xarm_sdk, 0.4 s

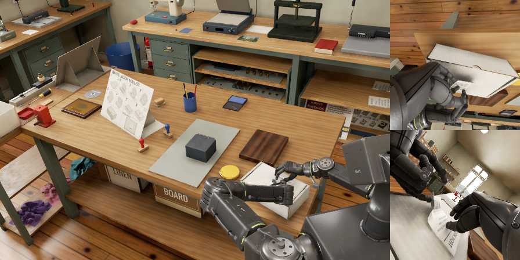R 646 -51 96, 29 50 -82, 41 71 57, 13, tips 13 24 105, 18 50 105, 4 50 105, -10 51 102, -23 52 92. L 586 -10 121, 98 -11 -16, 19 38 91, 25, tips 12 -13 104, 13 -66 106, 5 -36 62, -9 -34 55, -18 -33 50. Base. Camera -356 447 1155, 80 -12 -58, -20 -98 -7
right.set_servo_cartesian([646.2, -51.2, 96.0, 145.1, 0.0, 150.0])
right.set_gripper_position(136)
right.move_thumb(13.0, 24.5, 105.4)
right.move_index(17.5, 49.9, 105.0)
right.move_middle(3.5, 49.9, 104.9)
right.move_ring(-10.4, 50.9, 101.8)
right.move_little(-23.0, 51.9, 92.0)
left.set_servo_cartesian([586.2, -10.0, 120.9, 99.8, 23.0, 87.2])
left.set_gripper_position(266)
left.move_thumb(12.4, -13.4, 104.4)
left.move_index(12.5, -66.1, 105.6)
left.move_middle(5.0, -36.4, 62.0)
left.move_ring(-8.7, -34.1, 55.2)
left.move_little(-18.4, -32.6, 50.1)
base.move(0.0, 0.0, 0.0)

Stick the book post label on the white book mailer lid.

right.set_servo_cartesian([625.8, -40.8, 87.6, 144.9, -0.1, 150.1])
right.set_gripper_position(135)
right.move_thumb(13.8, 25.1, 105.8)
right.move_index(17.5, 50.1, 105.1)
right.move_middle(3.6, 49.9, 104.9)
right.move_ring(-10.4, 51.5, 101.7)
right.move_little(-23.1, 51.9, 92.0)
left.set_servo_cartesian([585.2, -10.0, 121.8, 99.7, 23.0, 87.2])
left.move_thumb(12.1, -13.5, 104.6)
left.move_index(13.5, -66.3, 105.5)
left.move_middle(5.0, -36.5, 61.8)
left.move_little(-18.1, -32.5, 50.2)
base.move(0.0, -0.1, 0.0)
